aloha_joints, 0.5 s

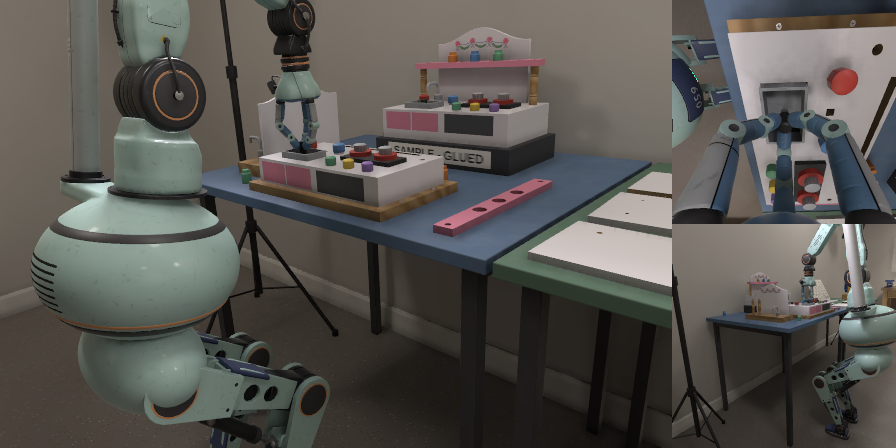R joints 0 -7 138 0 37 32, 269 1 868, 0 1 -100, 84 -54 0, 10, tips 0 -12 146, 12 7 146, -11 7 147. Torso joints 156. Base. Camera -453 -860 1060, 65 69 -32, 71 -70 -7
[0.000, -0.119, 2.416, 0.008, 0.644, 0.560, 0.07, 0.000, -0.012, 0.146, 0.012, 0.007, 0.146, -0.011, 0.007, 0.147, 0.156, 0.000, 0.000, 0.000]

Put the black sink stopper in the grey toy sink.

[-0.009, -0.102, 2.427, -0.017, 0.612, 0.589, 0.00, 0.000, 0.000, 0.140, -0.004, -0.002, 0.137, 0.005, -0.003, 0.136, 0.156, 0.000, 0.000, 0.000]
